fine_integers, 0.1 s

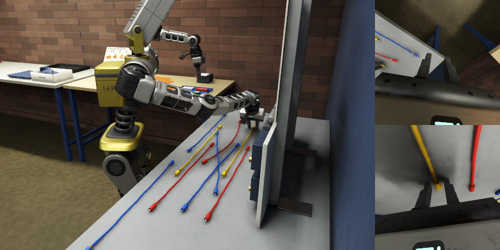R 576 134 16, 20 46 -87, -92 40 0, 28. L 312 430 204, 14 0 -99, -1 100 0, 28. Base. Camera 264 -1227 569, -1 93 -37, 100 1 -1
57602,13429,1553,-14651,22403,3894,2816,31221,42958,20448,-81,30043,13,2771,0,0,0

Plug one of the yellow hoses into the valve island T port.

57602,13424,1560,-14650,22407,3893,15,31219,42959,20449,-81,30043,14,2771,-1,-1,0
